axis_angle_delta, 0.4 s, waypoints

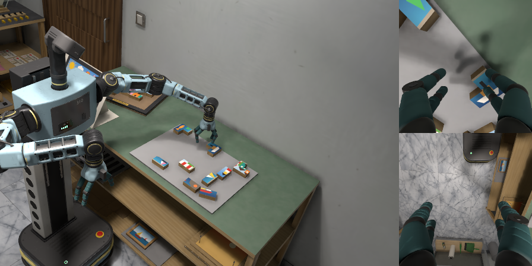R 462 -192 290, 0 0 -100, 0 100 0, 112, tips 19 -66 131, 19 66 131, -19 66 131, -19 -66 131. L 440 615 61, 0 1 -100, 74 67 0, 68, tips 19 42 131, 19 -42 131, -19 -42 131, -19 42 131. Base. Camera 1190 -833 1301, -38 71 -59, 81 57 15

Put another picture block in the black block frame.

right position: 0.0 0.1 0.0
left position: 0.0 0.0 0.0; thumb: 0.0 0.0 0.0; index: 0.0 0.0 0.0; middle: 0.0 0.0 0.0; ring: 0.0 0.1 0.0
base: 10.3 -1.0 0.0
